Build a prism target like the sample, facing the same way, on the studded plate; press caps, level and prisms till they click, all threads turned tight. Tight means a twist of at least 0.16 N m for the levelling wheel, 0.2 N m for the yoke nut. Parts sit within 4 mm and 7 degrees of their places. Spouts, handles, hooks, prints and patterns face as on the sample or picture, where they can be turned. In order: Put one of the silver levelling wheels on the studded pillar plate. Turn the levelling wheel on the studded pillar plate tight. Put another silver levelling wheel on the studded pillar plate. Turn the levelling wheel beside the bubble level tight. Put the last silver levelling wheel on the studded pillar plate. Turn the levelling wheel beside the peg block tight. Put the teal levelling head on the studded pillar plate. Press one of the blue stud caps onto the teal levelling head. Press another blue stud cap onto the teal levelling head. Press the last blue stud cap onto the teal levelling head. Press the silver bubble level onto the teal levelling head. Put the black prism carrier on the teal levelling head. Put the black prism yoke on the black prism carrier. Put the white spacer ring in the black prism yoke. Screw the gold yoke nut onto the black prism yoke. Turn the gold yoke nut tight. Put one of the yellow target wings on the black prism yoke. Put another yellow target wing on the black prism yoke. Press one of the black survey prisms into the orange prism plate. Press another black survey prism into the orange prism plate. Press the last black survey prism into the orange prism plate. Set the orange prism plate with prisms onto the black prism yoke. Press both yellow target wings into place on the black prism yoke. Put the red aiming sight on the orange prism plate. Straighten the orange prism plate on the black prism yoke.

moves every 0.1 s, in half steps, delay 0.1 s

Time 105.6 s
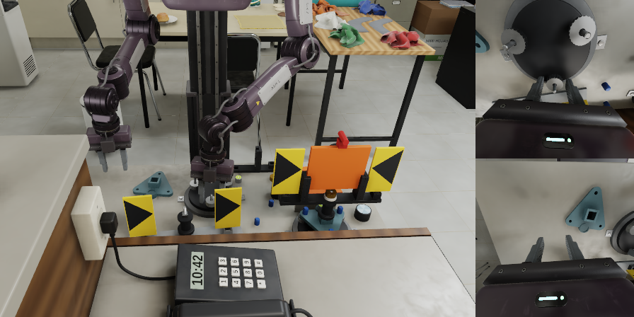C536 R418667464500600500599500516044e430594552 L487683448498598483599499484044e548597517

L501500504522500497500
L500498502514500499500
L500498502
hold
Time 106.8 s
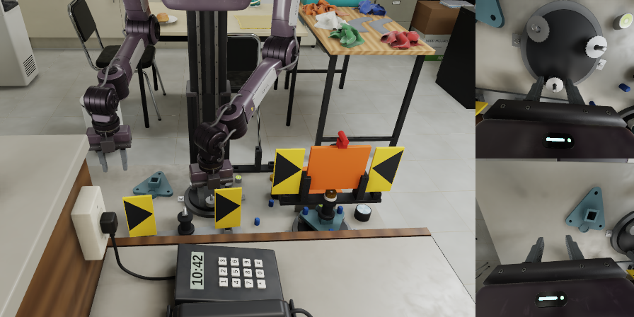C536 R418667464500600500599500516044e430594553 L487684449500600501595499531044e535598518

L500500502500412500500
L500500502500412500500
L502498501500412498500
L500498502500418498500
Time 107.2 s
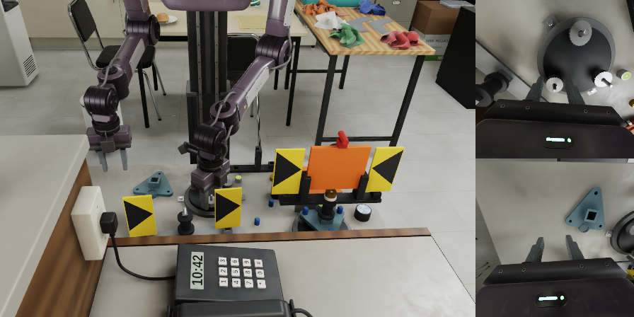C536 R418667464500600500599500516044e430594553 L487684449500600501553499585044e530598522

L500500502498450500500
hold
hold
L502498501500502500460
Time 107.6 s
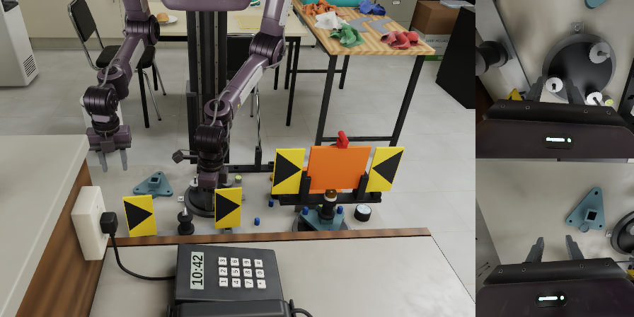C536 R418667464500600500599500516044e430594553 L487684449500600500516500599044e527598524

L502498501500500500460
L500498502500500500460
hold
hold
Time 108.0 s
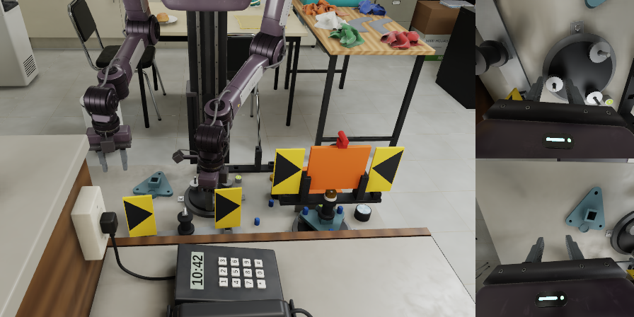C536 R418667464500600500599500516044e430594553 L487684449500600500516500599044e527598524

L500498502500500500463
L501500504
hold
L501500504500504500500
L501500504500526500500
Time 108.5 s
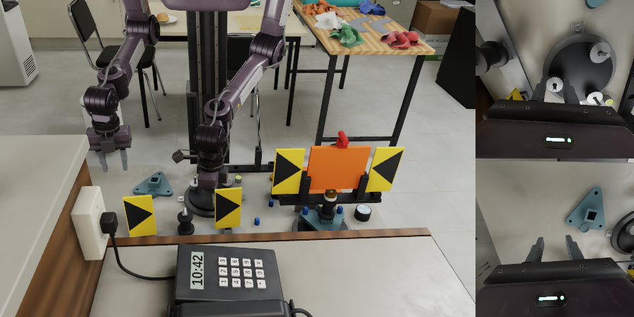C536 R418667464500600500599500516044e430594553 L487683449500600500516500599031e527598524

L501500504500550500500
L500500502500574500500
L500500502500594500500
L500500502500602500500e531498474
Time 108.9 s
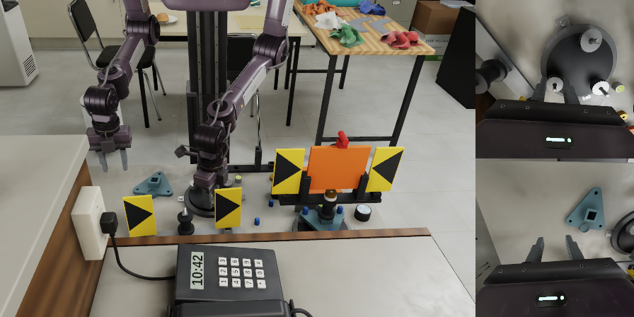C536 R418667464500600500599500516044e430594553 L487684449500600500542500591031e530598523

L500500502500602500500
L500500502500602500500
L500500502500602500500
L500500502500602500500
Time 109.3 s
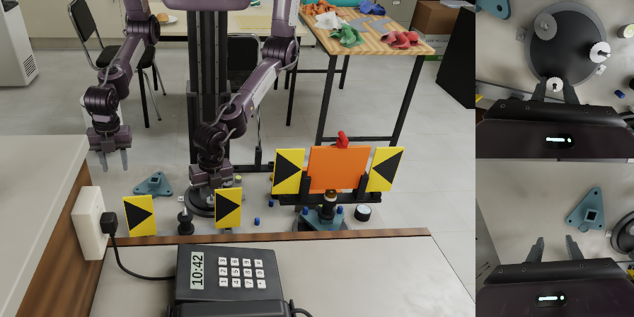C536 R419667464500600500599500516044e430594553 L487684449500600500597500525031e536598518

L500500502500602500500
L500500502500602500500
L499500502500602500500
L499500502500602500500e516480447
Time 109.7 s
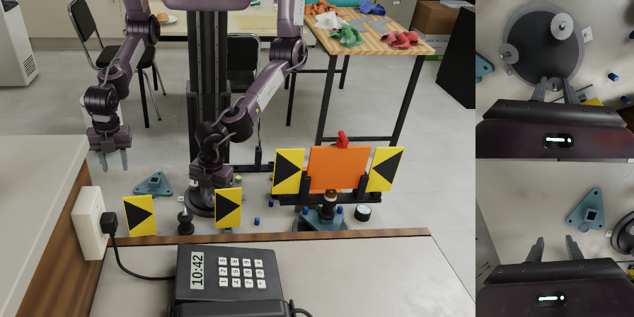C536 R418667464500600500599500516044e430594553 L487684449500600500586500449031e541596510

L499500502500602500500
L499500502500602500500
L499500502500602500500
L499500502500602500500
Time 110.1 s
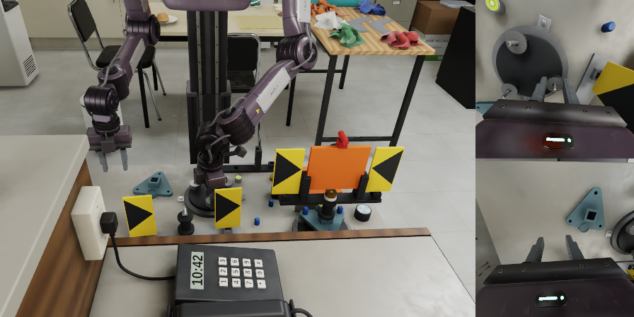C536 R419667464500600500599500516044e430594553 L487684449500600500523500403031e545591499

L499500502500602500500
L499500502502602500500
L499500502502602500500
L499500502500602500500
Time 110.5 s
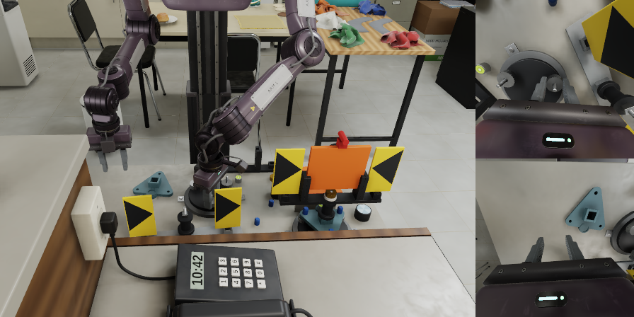C536 R418667464500600500599500516044e430594553 L487684449500600500447500415031e546586490

L499500504500602500500
L499500504502602500500
L499500504502602500500
L499500504500602500500
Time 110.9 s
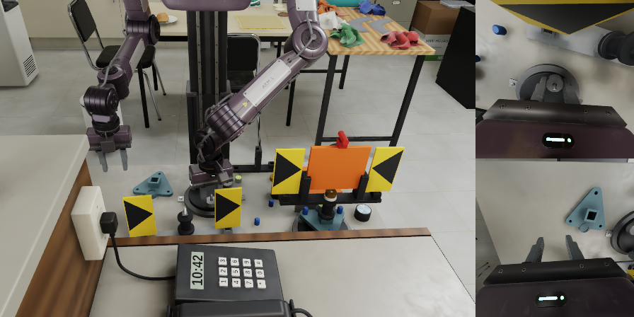C536 R418667464500600500599500516044e430594553 L487684449500600500402500479031e546580482

L499500504500602500500
L499500504502602500500
L499500504502602500500
L499500504500604500500
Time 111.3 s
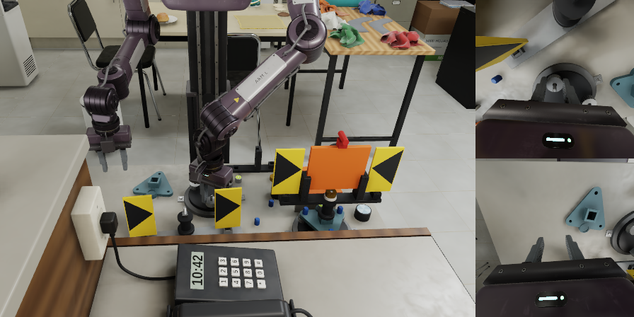C536 R418667464500600500599500516044e430594553 L487684449500600500416500554031e544573476

L499500504500604502500
L501500504500602502500
L501500504500602500500
L500500502500602500500
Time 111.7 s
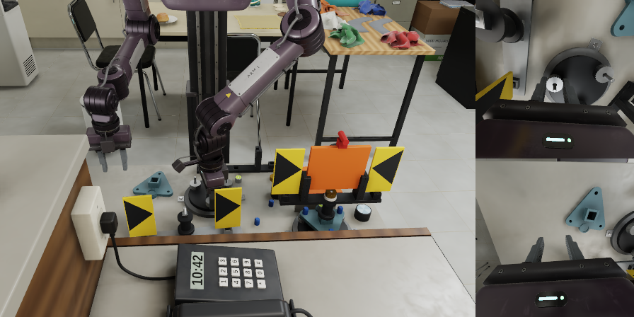C536 R418667464500600500599500516044e430594553 L487684449500600500481500598031e541567471

L500500502500602500500
L500500502500602500500
L500500502500596500500
L500500502500558500500
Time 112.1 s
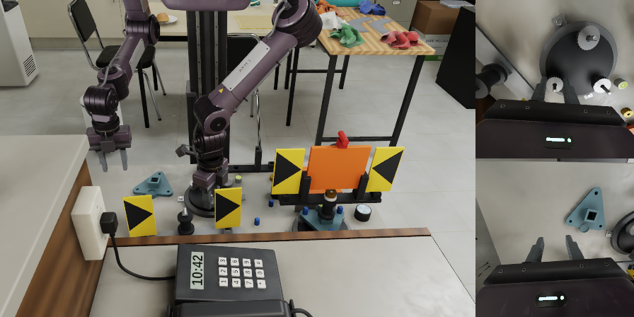C536 R418667465500600500599500516044e430594553 L487684449500600500556500583031e536560466

L500500502500518500500
hold
L500500502500500500500
hold
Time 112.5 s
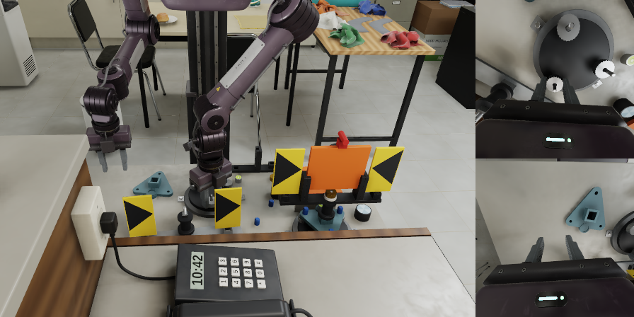C536 R418667464500600500599500516044e430594553 L487684449500600500576500565031e534558465

L500500502500498500513
hold
hold
hold
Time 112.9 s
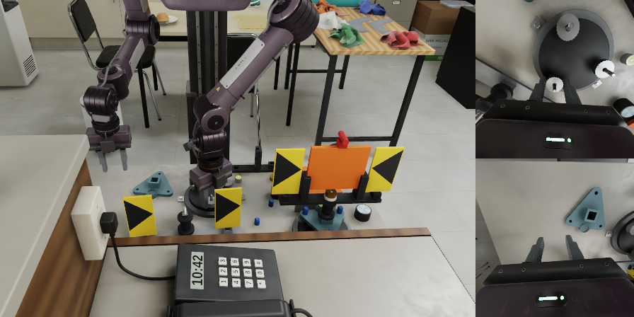C536 R418667464500600500599500516044e430594553 L487684449500600500576500565042e534558465

L498498500500496500500
L499498502500476500500
L499498502500450500500
L500498502500422500500
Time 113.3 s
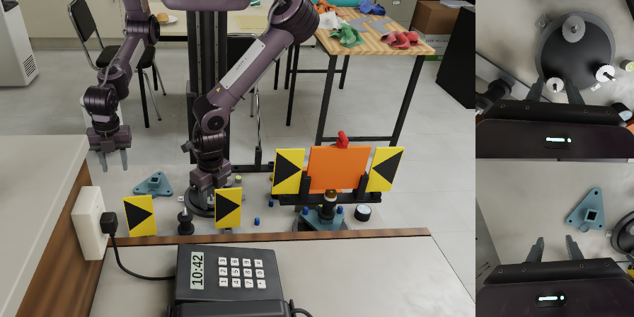C536 R418667464500600500599500516044e430594553 L487684449500600500567500574044e534559466

L502498501500404500500
L502500501500398500500
L502500501498396500500
L500498502498396500500
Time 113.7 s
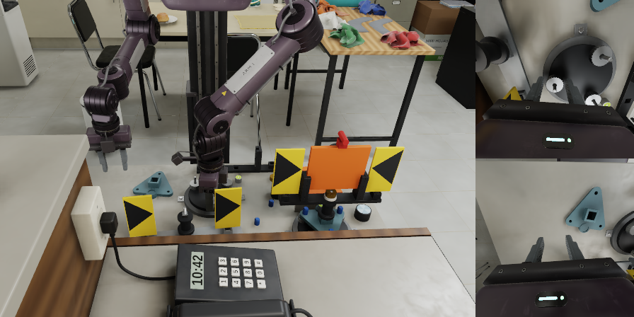C536 R418667464500600500599500516044e430594553 L487684449500600501500499600044e539564469

L500498502500396500500
L500500502500396500500
L502500501500396500500
L502498501500396500500
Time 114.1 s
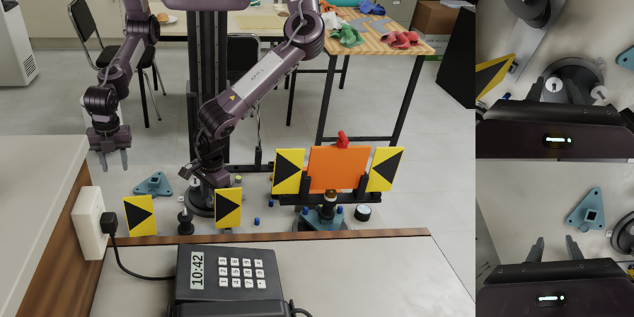C536 R418667464500600500599500516044e430594553 L487684449500600500435500576044e543571474

L500498502500396498500
L499500502500396498500
L500500502500396500500
L502498501498396500500
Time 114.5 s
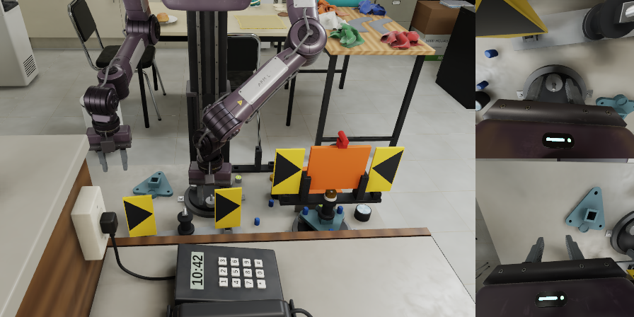C536 R418667464500600500599500516044e430594553 L487684449500600501400500495044e545577480

L500498502498396500500
L500500502500396500500
L500500502500396500500
L500498502500396498500
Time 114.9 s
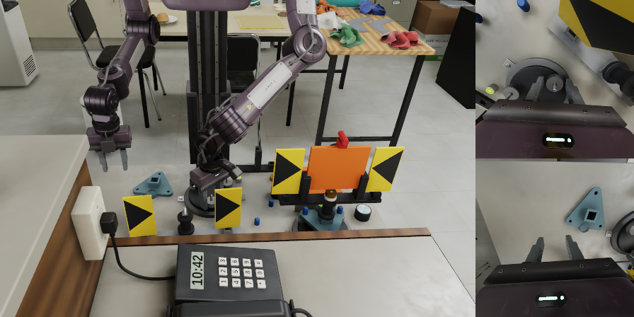C536 R418667464500600500599500516044e430594553 L487684449500600500428500431044e546583487

L500498502500398498500
L499500502498398500500e492528545
L500500502498396500500
L500498502500396500500
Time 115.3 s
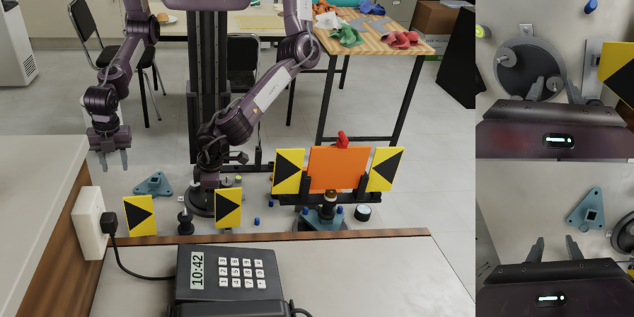C536 R418667464500600500599500516044e430594553 L487684449500600500510500400044e545589496

L500498502500398500500
L500500502500398500500
L500500502500396498500
L500498502498396499500
